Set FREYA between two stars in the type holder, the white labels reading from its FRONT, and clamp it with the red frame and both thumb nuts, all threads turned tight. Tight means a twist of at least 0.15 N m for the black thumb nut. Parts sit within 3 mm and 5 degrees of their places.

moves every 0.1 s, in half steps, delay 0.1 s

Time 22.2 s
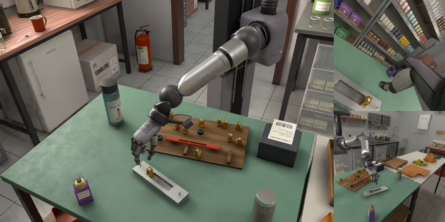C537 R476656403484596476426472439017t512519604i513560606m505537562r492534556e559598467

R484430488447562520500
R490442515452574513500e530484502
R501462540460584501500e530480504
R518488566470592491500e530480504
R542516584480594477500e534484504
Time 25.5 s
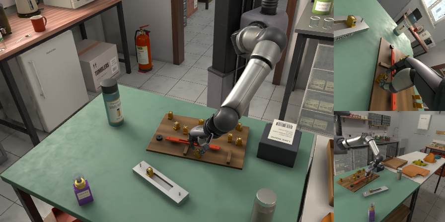C537 R519677432500600500433500574015t513520604i513558605m505537562r492534556e578597466

hold
hold
hold
R502498499t500504500i500498500
R502498499501500502500i500497500
Rt500504500
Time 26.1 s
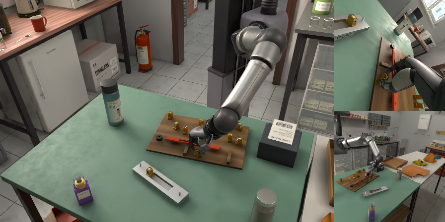C537 R519678432500600500433500574013t513522604i513558605m505537562r492534556e578597466

Rt500504500i500497500
Rt500504500i500497500
Rt500504500i500497500
Rt500504500i500497500
R501496502t500501500i500496500
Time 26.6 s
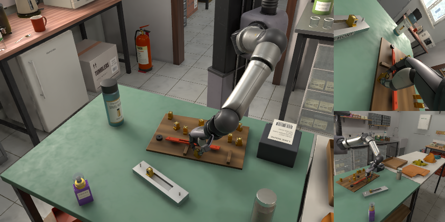C537 R519678431500600500433500574006t513527605i513554605m505537562r492534556e578598466

R501488502t500503499i500497499m500500499r500500499
R501476502t501507498i501494498m500500497r500500497
R501462502
R501454502t501508498i501494499m500500497
R495452498500492500500m500500497r500500498
R486456492500482500500t500507498r500500498
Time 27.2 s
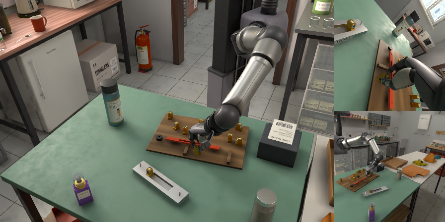C537 R519673431500600500433500574004t513528604i513553605m505537560r492534553e579595467

R469460481500460500500m500500497r500500498
R452466471500438500500r500500498
R435470460500414500500
R423474455500400500500t501506498m500501498r500501498
R416482450498390501500
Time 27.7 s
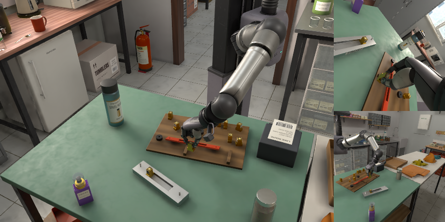C537 R512665427500600500413500550004t512529604i513553606m505537556r492534550e577590469

R413490450498388501500
R413500450498386501500e380478536
R415510449498388501500e356494545
R420518450498394501500
R429522454498406501500e353540548
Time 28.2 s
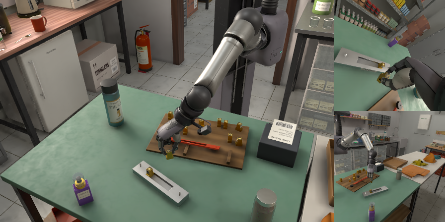C537 R493664416500600500404501472004t513529604i513553606m505538554r492535549e557584476

R447524465498426501500e386550537
R464526476498450501500e423548522
R483528489498472501500e460538506
R494528497e482528496
R500526500e495520491
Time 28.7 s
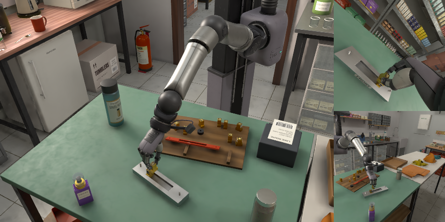C537 R482669409500600500430500429004t513529604i513553606m505538554r492535549e535592483

R500522500e500516491
R501514502e501512490
R501508502e502508492
Ri501493498r499501499e502504495
hold
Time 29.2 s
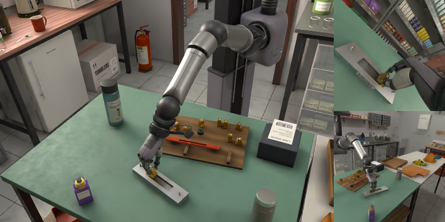C537 R482674409500600500431500428004t513529604i513553606m505538554r492535549e535595481

hold
hold
R503500505494500506500
R502502508490502510500
R503504510
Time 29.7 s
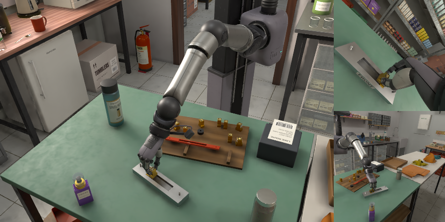C537 R482674409499600498431498428005t513528604i514553605m505538554r491536548e535595481

R503506505
R503506501
R502508499
R503508501
R502510504
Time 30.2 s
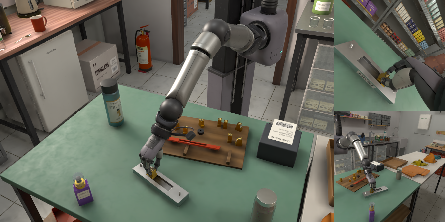C537 R482676409496600495430494429005t513528604i514553605m505538554r491536548e537594480

R502508504
R501506502
R501504502
hold
hold
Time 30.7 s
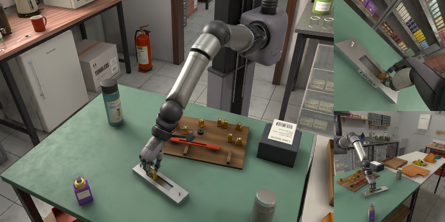C537 R482678409496600495430494428004t513529604i514553605m505538554r491536548e537595479

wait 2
R501500502t501503500i500496499
Rt500499500i500499500
R501498502t500499500i500502500
Rt500497500i500503500
R501498502t500496500i500504500
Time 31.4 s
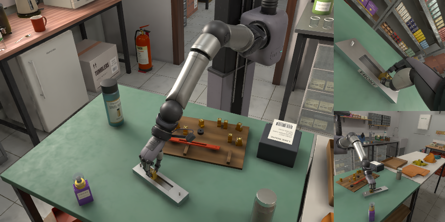C537 R482678410496600495430494428007t513527604i513554606m505538554r491536548e537595480

Rt500494500i500504500m500499502r500499502
Rm500499504r500499504
Ri499501500m500500505r500499505
Rt500498500m500500505r500499505
Rm500500502
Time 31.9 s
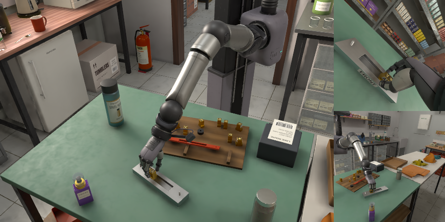C537 R482678410496600495430494428014t513521604i513559606m505537559r491535552e537595480

Rm500500502r501499502
Rm500500502
R501494502r500500501
R501486502
R504476503498502501500
R507468505498504501500
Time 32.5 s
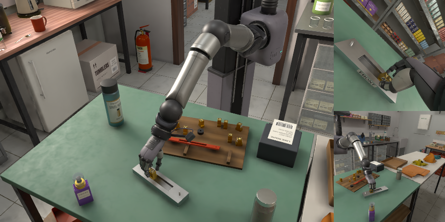C537 R481677410496600495430494429015t513520604i513559606m505537562r491534555e537594480

R521464514500512500500
R543466529502522499500
R573468549502538499500
R601470568502554499500
R621470584502566499500
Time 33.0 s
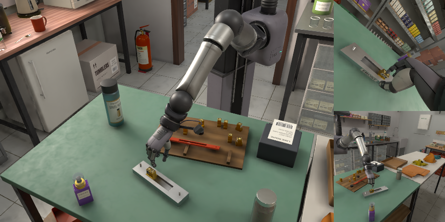C537 R489670415496600496420494440015t513520604i513559606m505537562r491534555e547586479

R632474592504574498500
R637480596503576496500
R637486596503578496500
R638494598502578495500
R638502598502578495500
